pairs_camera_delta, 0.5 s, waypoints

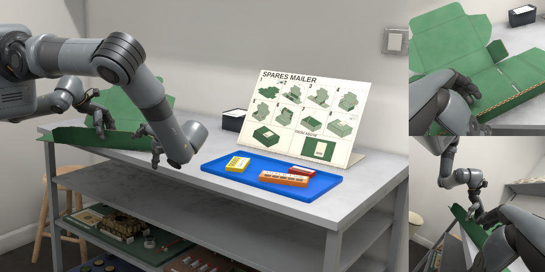R -177 42 1419, -41 62 67, -50 -77 40, 96, tips 16 -13 122, 29 105 124, 6 107 125, -18 107 121. L -346 -8 1648, 28 94 18, -25 26 -93, 48, tips 17 -14 124, 26 -78 125, 6 -79 124, -16 -80 121. Base. Camera 1307, 2 -96 -28

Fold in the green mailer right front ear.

R: position x=+0 y=+0 z=+0 thumb thumb_x=+0 thumb_y=+0 thumb_z=+0 index index_x=+0 index_y=+1 index_z=+0 middle middle_x=+0 middle_y=-1 middle_z=+0 ring ring_x=+0 ring_y=+0 ring_z=+0 | L: position x=+1 y=+0 z=+0 rotation rx=+0.3 ry=-0.8 rz=-0.6 grip=-15 thumb thumb_x=-1 thumb_y=-6 thumb_z=+0 index index_x=+0 index_y=+10 index_z=+0 middle middle_x=+0 middle_y=+10 middle_z=+0 ring ring_x=+0 ring_y=+9 ring_z=+0 | base forward=+0 left=+0 turn_left=+0.0
